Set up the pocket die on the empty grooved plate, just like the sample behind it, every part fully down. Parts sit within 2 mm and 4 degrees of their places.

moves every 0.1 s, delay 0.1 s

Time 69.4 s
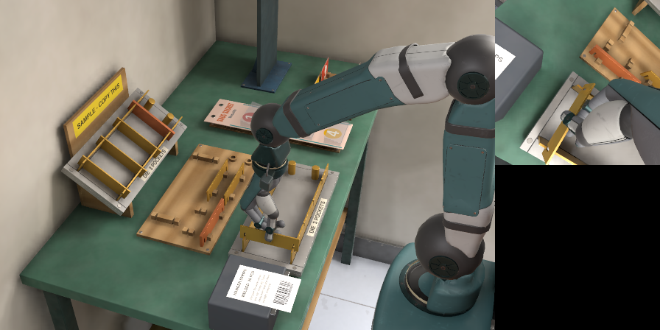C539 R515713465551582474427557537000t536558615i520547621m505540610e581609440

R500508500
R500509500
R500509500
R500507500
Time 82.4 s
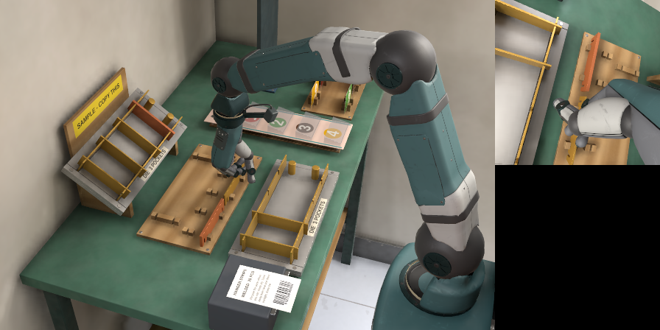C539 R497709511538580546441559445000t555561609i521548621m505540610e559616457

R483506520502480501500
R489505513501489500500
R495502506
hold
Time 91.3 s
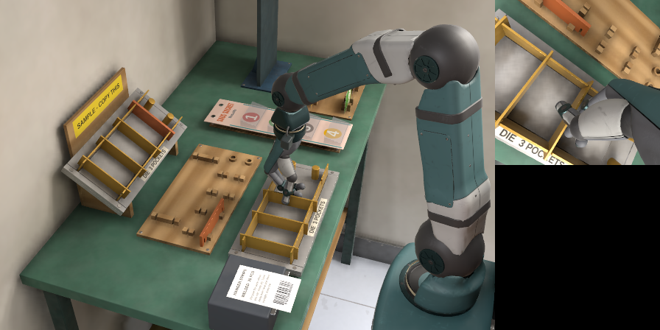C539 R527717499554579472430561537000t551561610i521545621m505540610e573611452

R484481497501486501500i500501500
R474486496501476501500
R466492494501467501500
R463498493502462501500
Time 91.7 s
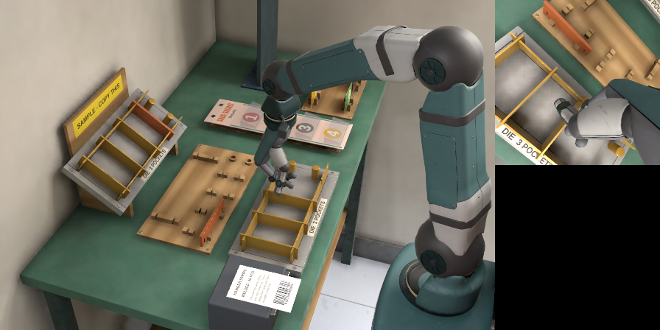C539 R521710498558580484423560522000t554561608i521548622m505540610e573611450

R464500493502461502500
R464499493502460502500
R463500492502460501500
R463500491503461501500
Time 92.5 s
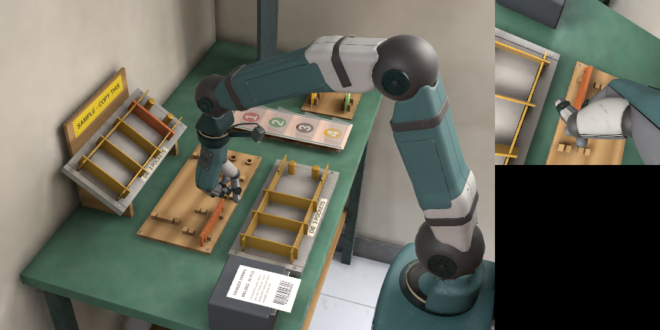C539 R486709493531581550447559439000t554561608i521547621m505540610e555616452

R483505494501490501500
R492503497500496501500
R497501499500499500500
hold
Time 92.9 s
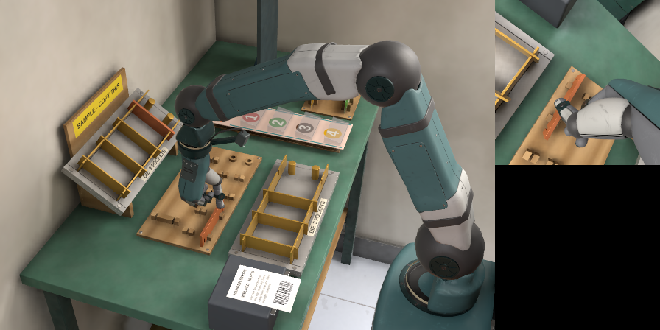C539 R479711491523580555456559432000t554561608i521547621m505540610e552618452

hold
R501507500
R501515499
R501520499
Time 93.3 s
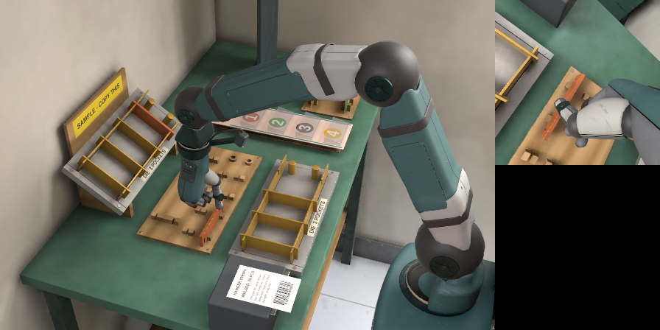C539 R479712491523580555456559432000t554561608i521547621m505540610e552618452

R501519499
R502514499
R503508499
R502503499
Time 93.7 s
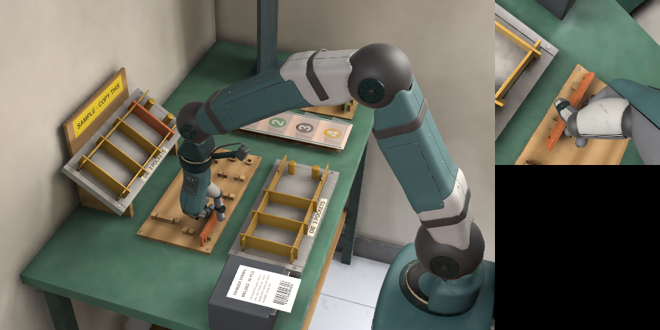C539 R480720490524580555456559432000t554561608i521547621m505540610e550619453

hold
hold
Rt494500503m500496496
hold
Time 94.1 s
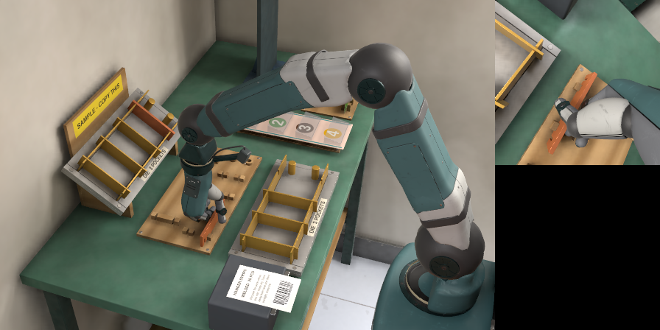C539 R480721490523580555456559432000t554561608i521547621m505540610e550619453

Rt494500503m500496496
Rt494499503m500496496
Rt494499502m501497496
Rt494500502
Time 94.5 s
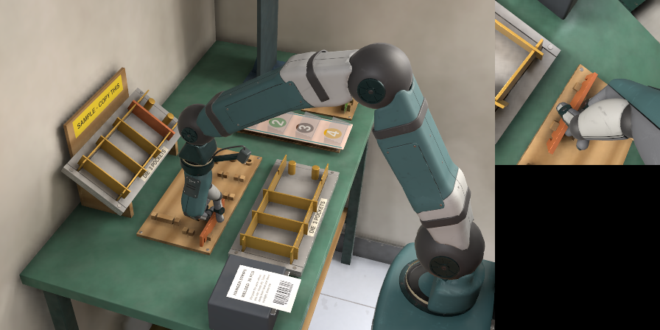C539 R480721490523580555456559432000t546560612i521547621m505534604e550619453

Rt494500501i500500499m501499497
Rt494499502
Rt494499502m500499498
Rt493500501m500499498
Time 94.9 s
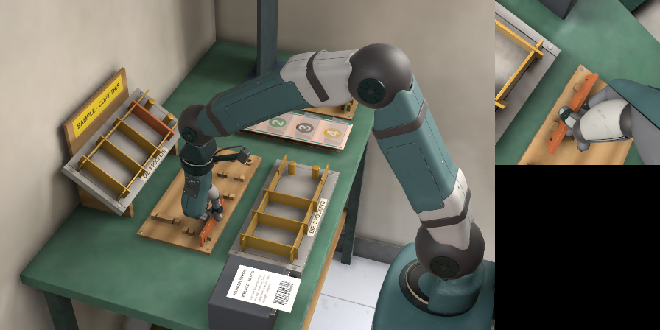C539 R480721490523580555456559432000t541560613i521547621m506533601e550619453

Rt493501499i500499500
Rt493499500i500497499m500500498
Rt495499501i500497500
R500498500
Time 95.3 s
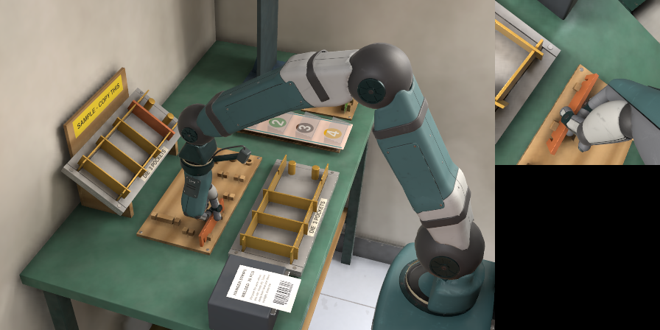C539 R480721490523580555456559432000t540559612i520547621m506532599e550619453

R501493500
R501484501
R503476502500501500500
R512472507500505500500
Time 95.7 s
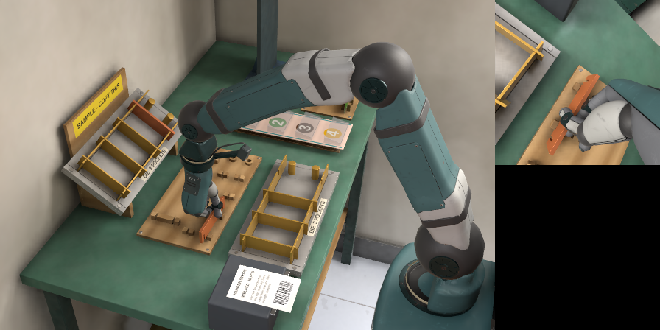C539 R481716490523580555456559432000t540559613i520547622m506532598e552618452

R522473514500510500500
R531482519499521500500
R536492521498531499500
R538498521497536499500
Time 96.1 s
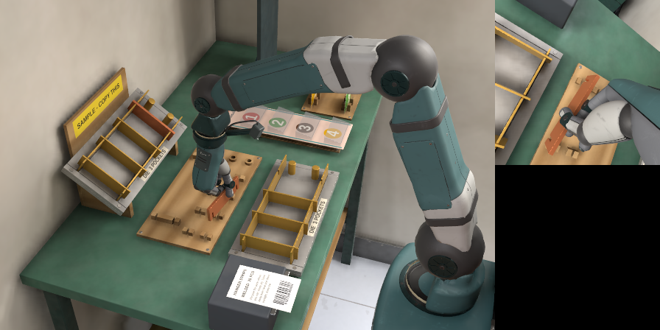C539 R489708495532581550445558440000t540559613i520547622m506532598e559615452

R539500520497538499500
R538500518497539499500
R537500517497539499500
R537500517498539499500
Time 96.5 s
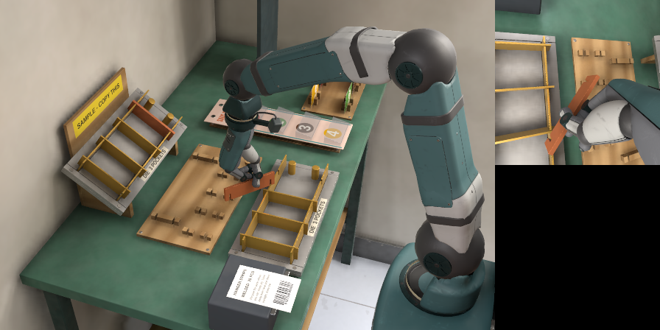C539 R506707503553582522422558475000t540559613i520547622m506532598e566613453

R537500516498539499500
R535499515498539499500
R534500514498536499500
R533501516499527499500
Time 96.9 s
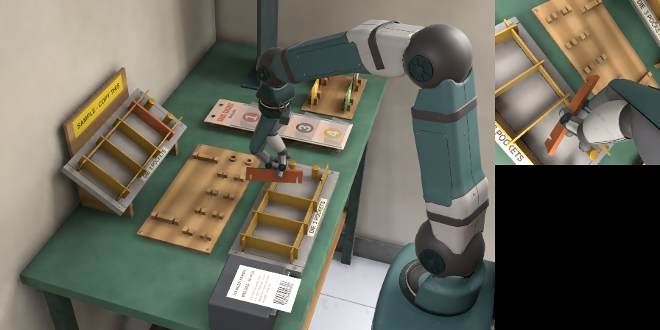C539 R522708508557581487422559520000t540559613i520547622m506532598e572612454

R531503517499517500500
R523503514500507500500
R513503509
R505501503
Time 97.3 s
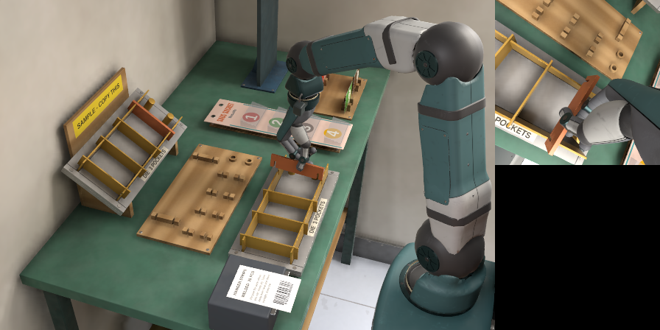C539 R535709514551580470431560541000t540559613i520547622m506532598e575612455

R502500501500500500500
R500500500
hold
hold
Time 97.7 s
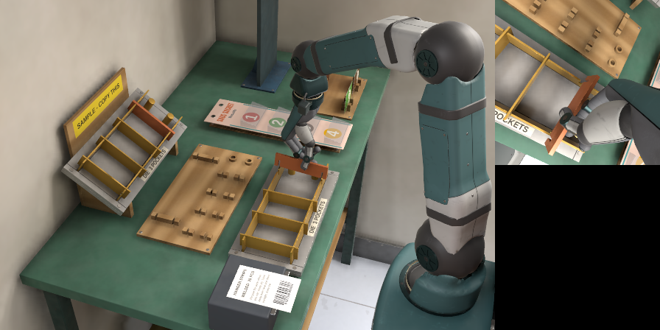C539 R536709515551580470431560541000t540559613i520547622m506532598e575612455

hold
R500500500499498500500
R499501500499497499500
R498502501498496499500
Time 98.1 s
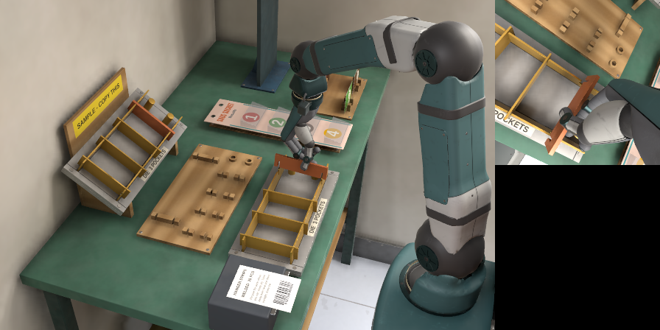C539 R536709515552580470431560539000t540559613i520547622m506532598e575612456

R498504501498496499500
R498506501498497499500
R499507500
R500507500
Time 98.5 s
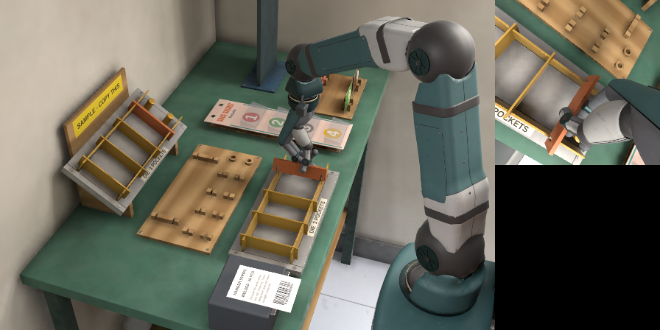C539 R535712515555578470430563534000t540559613i520547622m506532598e573613459

R501508500
R500508500
R500508500
R500508500
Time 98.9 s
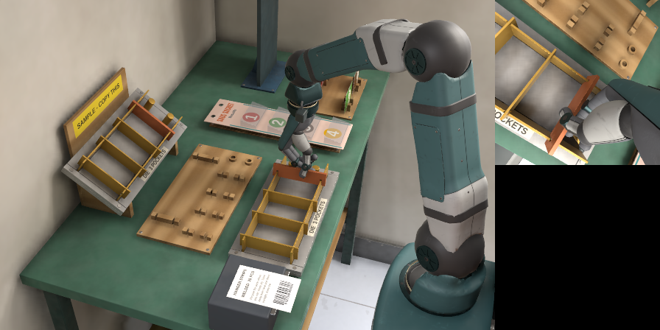C539 R535715515555578470430563534000t540559613i520547622m506532598e572613460

R500508500
R500508499
R500507500
R500505501
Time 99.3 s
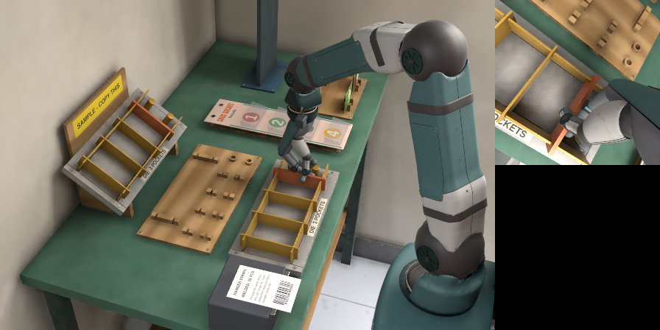C539 R535719515555578471430563534000t540558613i520546621m506532598e571614461

Rm500500498
R501501501
hold
hold
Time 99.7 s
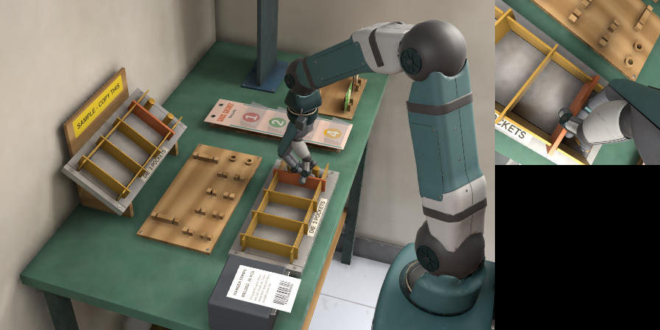C539 R535719515555578471430562534000t541558613i520545621m506532596e571614461

Rt503495502i500503500
Rt504492503
Rt501492504
Rt500494504i501503501
R500500500t502500500i501500500
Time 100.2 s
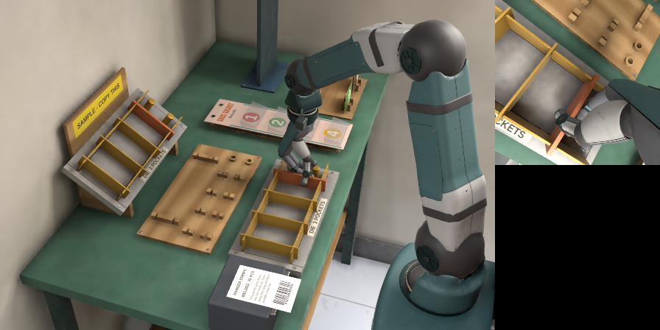C539 R535719515555578471430562534000t544552615i520548621m506532596e571614462

Rt504504497i500499500
Rt505505496i500497500
Rt505504496
Rt506502497i500499500
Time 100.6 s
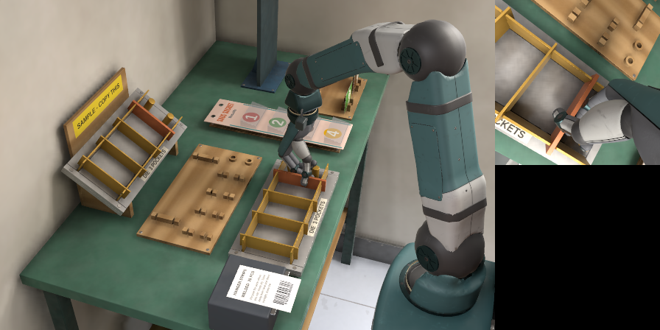C539 R535719515555578471430562535000t547554614i521548621m506532596e571614462

Rt506502497
Rt506502497i500503500
Rt505501498i500502500
Rt507501497i500501500
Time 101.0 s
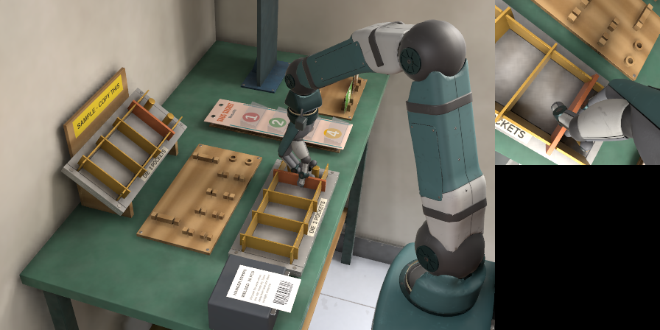C539 R535719515555578471430562534000t555556610i521547621m506532596e571614462

R500498500
R500495500
R500487500
R500479500
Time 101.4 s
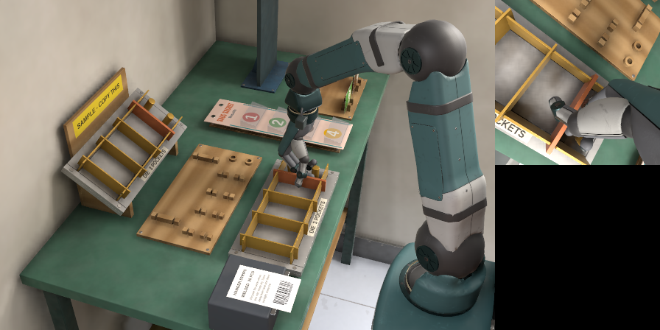C539 R535718515555578471430563534000t561557608i521548621m506532596e571614461

R500472499t498501500
R499469498t493503501
R499475497t491504501
R499483497t491503501
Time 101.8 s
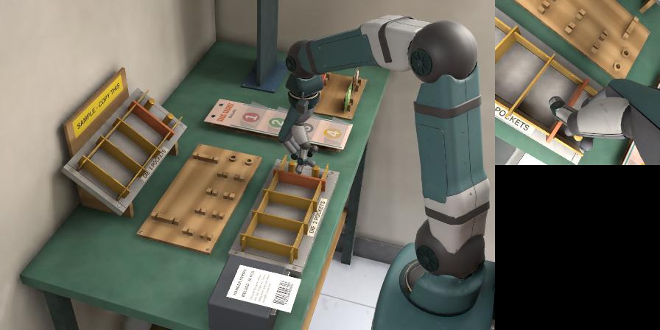C539 R535706515555578471430562535000t557558608i521548621m506532596e575612456

R499492499t494502501
hold
R500500500t498501500
hold
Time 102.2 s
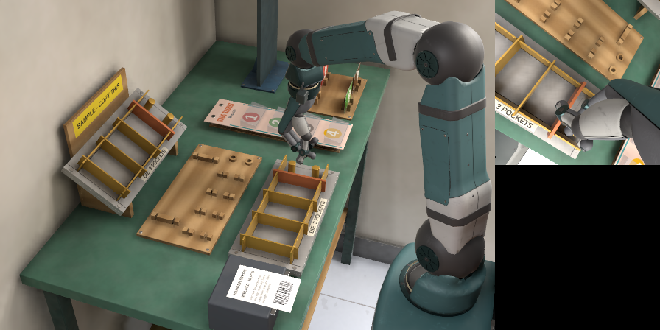C539 R535703514555578471430562535000t550561609i521548621m506532596e575612455

Rt492489508i500516504m499516520
R500496499t473457515i500526504m498540528
R499489497m499543524
R498477494t481468508i500519501m499531511
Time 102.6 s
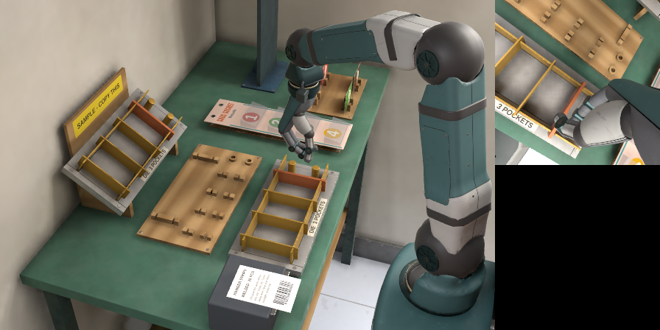C539 R535702514555578471430562535006t535539621i521566625m504556619e575611455

R496467491t487483501m500516503
R496462489t492492500
R496463490t493496500
R498473493
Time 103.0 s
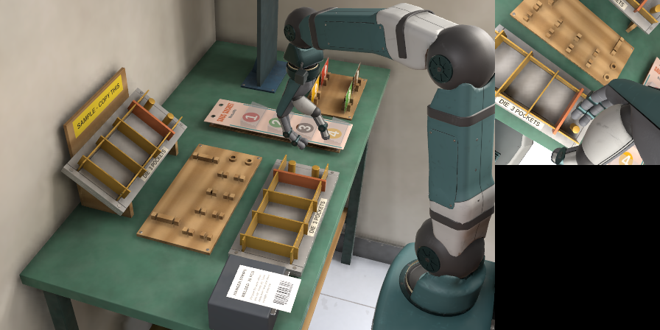C539 R533686510555578471430562535049t517515625i521579625m504579625e579610448

R499484496
R499493498
hold
hold
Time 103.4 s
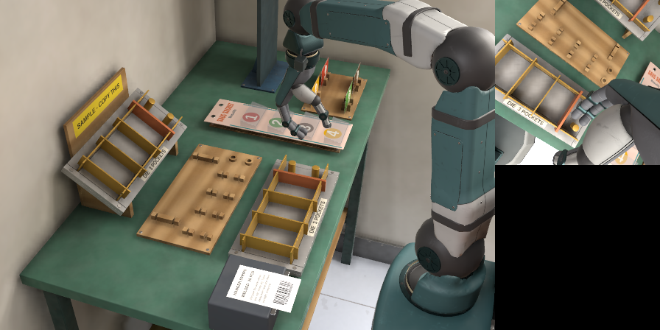C539 R533682508555578471430562535050t515514625i521579625m504580625e580610447

hold
hold
hold
hold
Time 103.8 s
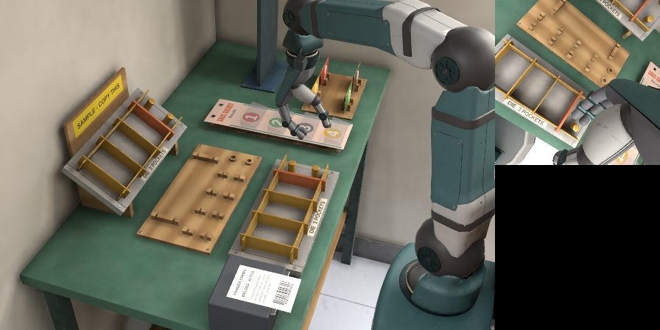C539 R533682508555578471430563535050t515514625i521579625m504580625e580610447

hold
hold
hold
hold
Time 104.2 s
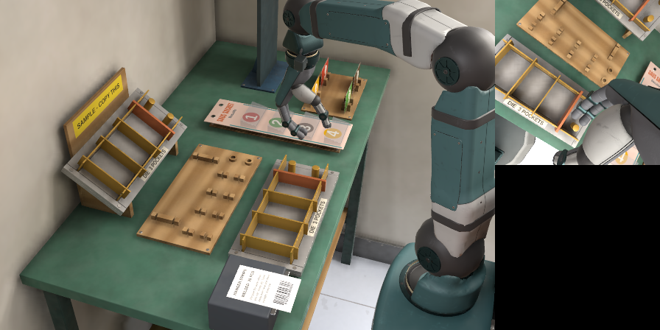C539 R533682508555578471430563535050t515514625i521579625m504580625e580610447

done
